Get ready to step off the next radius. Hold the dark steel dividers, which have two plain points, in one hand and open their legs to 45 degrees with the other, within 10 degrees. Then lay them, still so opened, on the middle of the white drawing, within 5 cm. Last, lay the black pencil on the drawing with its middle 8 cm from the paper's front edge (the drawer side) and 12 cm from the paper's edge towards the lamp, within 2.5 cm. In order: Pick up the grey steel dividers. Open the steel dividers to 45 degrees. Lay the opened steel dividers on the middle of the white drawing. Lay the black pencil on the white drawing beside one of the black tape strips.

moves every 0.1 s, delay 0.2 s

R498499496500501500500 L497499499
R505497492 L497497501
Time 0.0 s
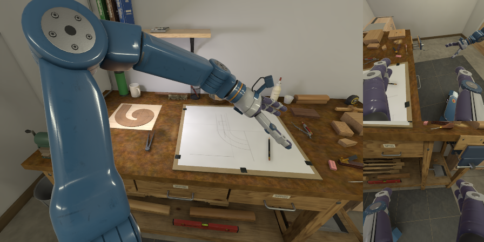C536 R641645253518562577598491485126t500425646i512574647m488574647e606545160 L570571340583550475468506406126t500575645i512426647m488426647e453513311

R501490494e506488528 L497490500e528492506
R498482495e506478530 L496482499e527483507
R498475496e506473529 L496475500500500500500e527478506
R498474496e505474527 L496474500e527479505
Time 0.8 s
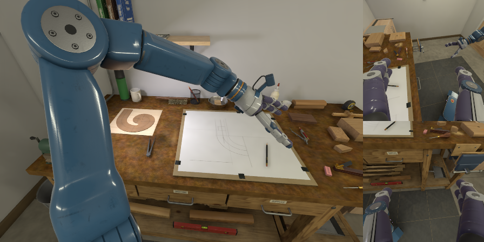C536 R642644252519562576598490483126t500425646i512574647m488574647e605545158 L570570340582550474467505406126t500575645i512426647m488426647e453513311

R498487495e509479537 L496485500e527483509
L496492500
hold
L497502500499500501500
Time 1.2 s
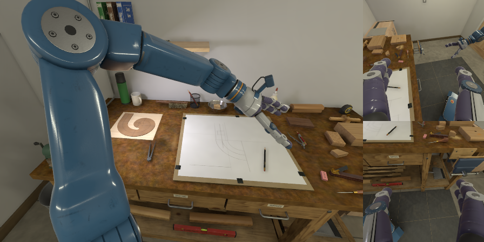C536 R642645252519562576598491483126t500425646i512574647m488574647e605545158 L570571340583550475468506406126t500575645i512426647m488426647e453513311

hold
L496499499
hold
hold
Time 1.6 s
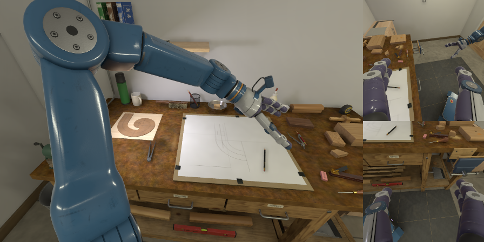C536 R642645252519562576598491483126t500425646i512574647m488574647e605545159 L570571340583550474467505406126t500575645i512426647m488426647e453513311

hold
hold
hold
hold
L496499500
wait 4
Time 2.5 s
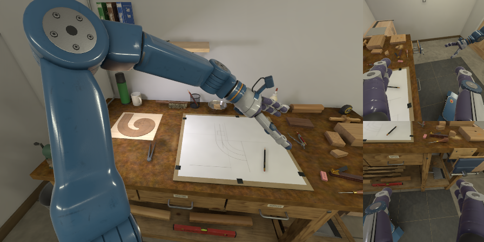C536 R642645252519562576598491483126t500425646i512574647m488574647e605545159 L570571340582550474467505406126t500575645i512426647m488426647e453513311

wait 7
L493503506498498502500t500492500i500508500m500508500
L489508514495496504500t500488500i500512500m500512500
L485514524492493506500t500489500i500511500m500511500
L481520532490491509500t500492500i500511500m500511500
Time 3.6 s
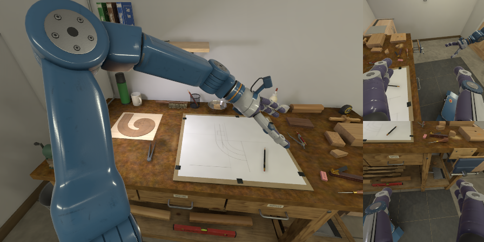C536 R642645252519562576598491483126t500425646i512574647m488574647e605545159 L569572342582551474469502405122t500570646i512431647m488431647e452513312

L478525535490490511500t500493500i500511500m500511500
L475527535490490511500t500494500i500511500m500511500
L473528535490489511500t500494500i500511500m500511500
L473528533491488512500t500494499i500511496m500511496
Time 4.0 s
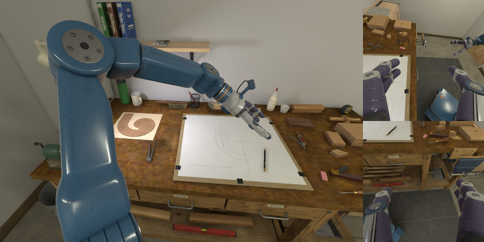C536 R642645252519562576598491483126t500425646i512574647m488574647e605545158 L562582356578557476482484403095t500559646i512446647m488446647e450521320

L471529532492487512500t500493499i500511492m500511492
L470530530492487512500t500492500i500513485m500513485
L468530529492487512500t500491497i500512488m500512488
L466530527493486511500t500490493i500510492m500510492
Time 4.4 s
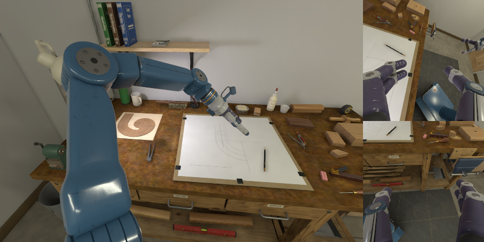C536 R642645252519562576598491483126t500425646i512574647m488574647e605545159 L552596371572566480502469405072t500551645i512461641m488461641e446530329

L465531526493486511500t500491490i500503497m500503497
L463530525493486512500t500488487i500503499m500503499
L462530523494486512500t500490491
L461530521495485512500t500493496i500501500m500501500
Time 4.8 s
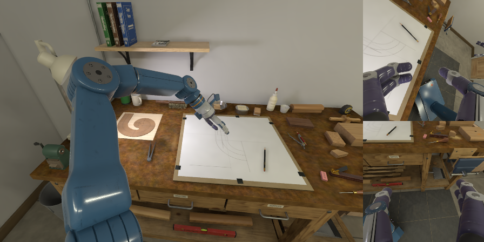C536 R642645252519562576598491483126t500425646i512574647m488574647e605545159 L540610384565575485526460412049t500538637i512472631m488472631e443538334

L459529519495485512500t500500504i500505499m500505499
L458529517494485511500t500506503i500501500m500501500
L457528516495485511500t500500498
L455527515496485511500
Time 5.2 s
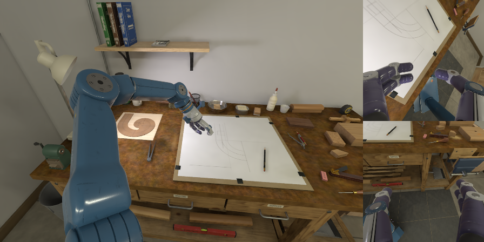C536 R642645252519562576598491483126t500425646i512574647m488574647e605545159 L525624394555583491550459424039t500531633i512475630m488475630e440546337

L455526512496486511500
L454526510495485512500t500497499
L453524508496485512500
L452523506497485511500
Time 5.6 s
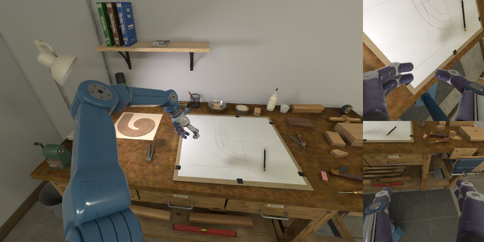C536 R642645252519562576598491483126t500425646i512574647m488574647e605545159 L508638403543590495571463440038t500530630i512474630m488474630e437554339

L451523505497485511500
L451521503497485511500
L450520501497485511500
L450519500498485511500
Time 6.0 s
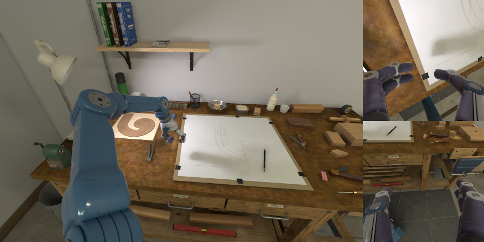C536 R642645252519562576598491483126t500425646i512574647m488574647e605545159 L489650408530595498587472460037t500528630i512474630m488474630e434561340

L449518498498485512500
L448517496498485512500
L450514494499486511500
L453512493500487510500
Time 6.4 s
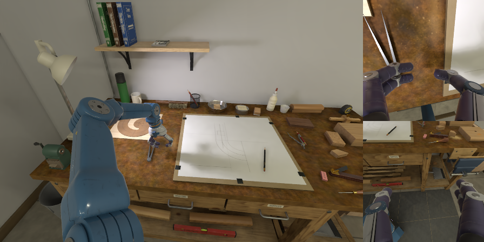C536 R642645252519562576598491483126t500425646i512574647m488574647e605545159 L470661410515599498597485482036t500528630i512474630m488474630e431567340

L462507493500490509500
L473502491500493506500
L484497491500496503500
hold
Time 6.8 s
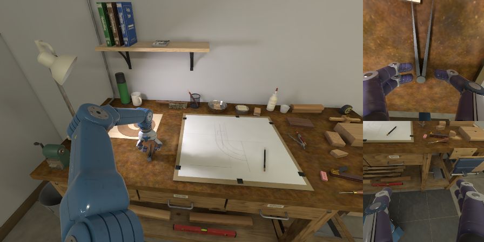C536 R642645252519562576598490483126t500425646i512574647m488574647e606545159 L454668411502600499600498498036t500528630i512474630m488474630e429572340

L495493491500500501500
hold
hold
hold
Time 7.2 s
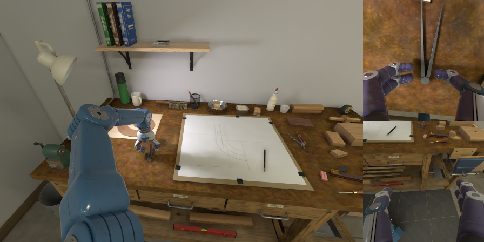C536 R642645252519562576598491483126t500425646i512574647m488574647e605545159 L452669411500600498600500501036t500528630i512474630m488474630e429572340

hold
L494492491
L493492490
L494492489
hold
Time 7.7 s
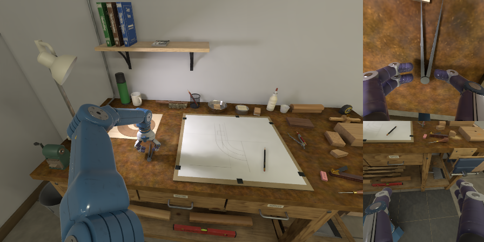C536 R642645252519562576598491483126t500425646i512574647m488574647e605545159 L452669411500600498600500501036t500528630i512474630m488474630e428572340

hold
L494495491
L497501491
L500506490501500499500
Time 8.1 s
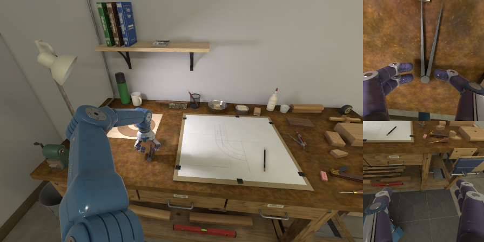C536 R642645252519562576598491483126t500425646i512574647m488574647e605545159 L452669410500600498600500501036t500528630i512474630m488474630e427573339

L500507491
L498507492
L497506493
L496505493501500500500
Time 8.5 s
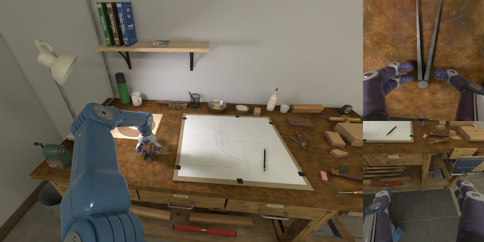C536 R642645252519562576598491483126t500425646i512574647m488574647e605545159 L453673410501600499600499501036t500528630i512474630m488474630e431572341

L496500493
hold
L495496493i500499501m500499501
hold
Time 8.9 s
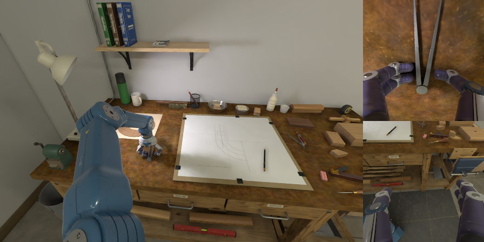C536 R642645252519562576598491483126t500425646i512574647m488574647e605545159 L453677410501600500600499500036t500528629i512474630m488474630e435572343

hold
Lt500495500i500504501m500504501
hold
Li500505500m500505500
Lt500497500i500505500m500505500
Li500505500m500505500
